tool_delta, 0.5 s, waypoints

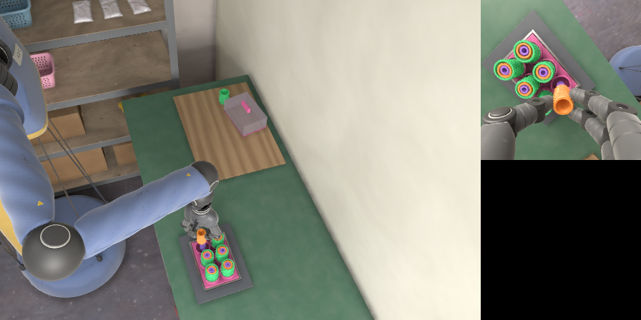R -57 1357 679, 0 100 2, -90 -1 43, 20, tips 0 -21 176, 15 22 178, -15 21 178. Camera 2363, 4 81 59, 100 -5 0

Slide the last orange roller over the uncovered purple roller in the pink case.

R501500540499499500485t500520491i500482494m500482493
